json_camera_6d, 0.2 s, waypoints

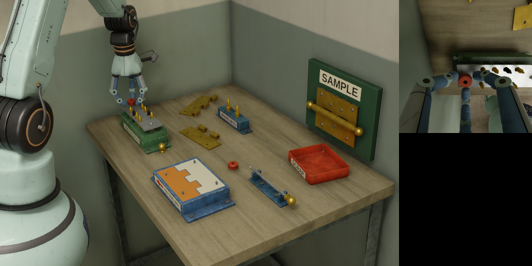R -207 -102 1515, 6 87 48, -3 49 -87, 32, tips 0 -24 146, 21 12 147, -21 13 147. Base. Camera 728, -6 -87 -49
{"arm": {"position": [-0.207, -0.102, 1.515], "rotation": [0.998, -0.036, -0.050, -0.026, 0.487, -0.873], "gripper": 0.032, "thumb": [0.000, -0.024, 0.146], "index": [0.021, 0.012, 0.147], "middle": [-0.021, 0.013, 0.147]}, "base": [0.000, 0.000, 0.000]}

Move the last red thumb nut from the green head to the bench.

{"arm": {"position": [-0.207, -0.102, 1.515], "rotation": [0.998, -0.051, -0.023, 0.005, 0.485, -0.874], "gripper": 0.023, "thumb": [0.000, -0.020, 0.146], "index": [0.016, 0.009, 0.147], "middle": [-0.017, 0.010, 0.147]}, "base": [0.000, 0.000, 0.000]}
